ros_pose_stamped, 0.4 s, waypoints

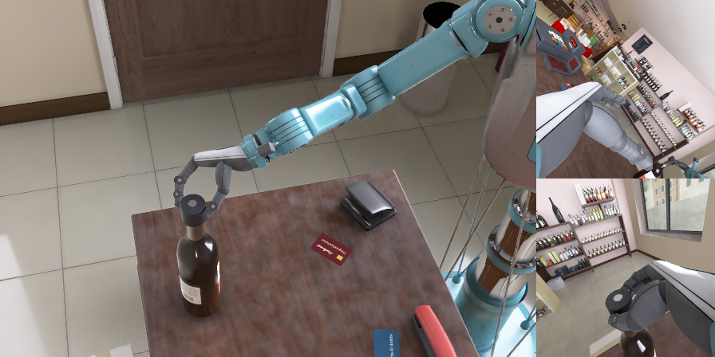R 518 -669 1253, 81 -13 -57, -15 -99 0, 40, tips 15 16 124, 21 71 126, 4 71 125. L 471 115 1359, 2 -100 6, -100 -1 6, 96, tips 15 12 123, 21 -106 124, 4 -106 125. Camera 1190 -305 2272, -60 -20 -78, -35 94 3
right_pose: {position: {x: 0.5182, y: -0.6695, z: 1.2529}, orientation: {x: 0.883, y: -0.067, z: 0.463, w: 0.038}}
right_gripper: {position: 0.0398}
right_thumb: {thumb_x: 0.0150, thumb_y: 0.0161, thumb_z: 0.1241}
right_index: {index_x: 0.0212, index_y: 0.0712, index_z: 0.1259}
right_middle: {middle_x: 0.0043, middle_y: 0.0706, middle_z: 0.1252}
left_pose: {position: {x: 0.4709, y: 0.1152, z: 1.3595}, orientation: {x: 0.502, y: -0.466, z: 0.503, w: 0.526}}
left_gripper: {position: 0.0960}
left_thumb: {thumb_x: 0.0151, thumb_y: 0.0119, thumb_z: 0.1231}
left_index: {index_x: 0.0212, index_y: -0.1056, index_z: 0.1243}
left_middle: {middle_x: 0.0041, middle_y: -0.1061, middle_z: 0.1253}

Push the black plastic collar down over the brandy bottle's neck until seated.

right_pose: {position: {x: 0.5182, y: -0.6695, z: 1.2431}, orientation: {x: 0.883, y: -0.067, z: 0.463, w: 0.038}}
right_gripper: {position: 0.0249}
right_thumb: {thumb_x: 0.0151, thumb_y: 0.0210, thumb_z: 0.1236}
right_index: {index_x: 0.0211, index_y: 0.0674, index_z: 0.1253}
right_middle: {middle_x: 0.0043, middle_y: 0.0692, middle_z: 0.1247}
left_pose: {position: {x: 0.4708, y: 0.1153, z: 1.3595}, orientation: {x: 0.502, y: -0.466, z: 0.504, w: 0.526}}
